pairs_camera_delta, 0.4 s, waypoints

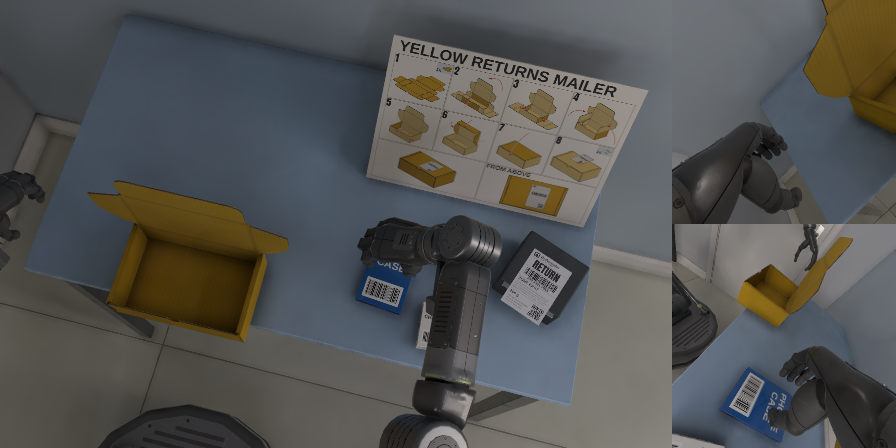R 92 72 1257, 0 33 94, -94 -32 11, 48, tips 15 15 124, 21 78 126, 4 78 125, -13 79 122, -28 81 109. L -535 -15 1254, 0 25 97, -42 88 -23, 57, tips 15 -11 124, 21 -83 125, 4 -83 125, -12 -83 121, -27 -85 109. Base. Camera 2082, 1 -32 -95

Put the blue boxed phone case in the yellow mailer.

R: position x=+0 y=+25 z=+73 rotation rx=-0.2 ry=+0.0 rz=+0.0 grip=+48 thumb thumb_x=+1 thumb_y=-28 thumb_z=-1 index index_x=+0 index_y=+28 index_z=-1 middle middle_x=+0 middle_y=+27 middle_z=+0 ring ring_x=+0 ring_y=+27 ring_z=+0 little little_x=+0 little_y=+23 little_z=-7 | L: position x=+0 y=+0 z=+0 rotation rx=+0.0 ry=-0.1 rz=+0.1 grip=+1 thumb thumb_x=+0 thumb_y=-1 thumb_z=+0 index index_x=+1 index_y=-1 index_z=+0 middle middle_x=+0 middle_y=+0 middle_z=+0 ring ring_x=+0 ring_y=+0 ring_z=+0 little little_x=+0 little_y=+1 little_z=+0 | base forward=+0 left=+0 turn_left=+0.0
